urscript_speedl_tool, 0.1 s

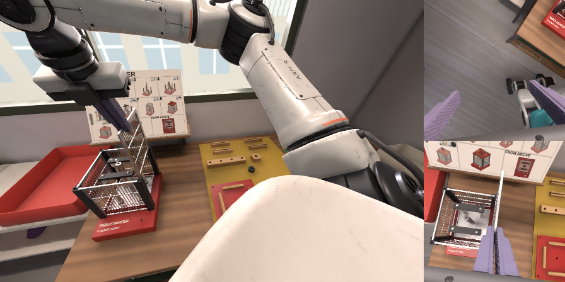R -240 201 331, -6 93 37, 98 0 18, 4. L -448 116 -149, 0 100 0, 63 0 78, 128. Base. Head -51 37. Camera 590, 0 60 80, 100 0 0

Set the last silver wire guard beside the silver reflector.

speedl(in_tool([-0.023, 0.000, 0.064, 0.00, 0.00, 0.00]), a=5) # right
rq_move(255) # right
speedl(in_tool([0.000, 0.000, 0.000, 0.00, 0.00, 0.00]), a=5) # left
rq_move(0) # left
set_base([0.000, 0.000, 0.00])
set_head([0.00, 0.00])
